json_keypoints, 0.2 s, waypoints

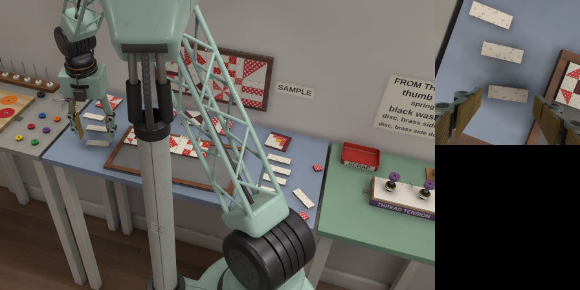R 413 641 57, 0 0 -100, 26 -97 0, 88. Base. Camera -488 -31 972, 72 20 -67, 30 -95 3
{"arm": {"points": [412.8, 641.0, 177.0, 399.4, 693.2, 56.9, 427.2, 588.5, 57.1]}, "base": [0.0, 0.0, 0.000]}

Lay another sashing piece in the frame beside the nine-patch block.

{"arm": {"points": [412.9, 640.9, 168.0, 399.4, 693.2, 47.9, 427.2, 588.5, 48.0]}}
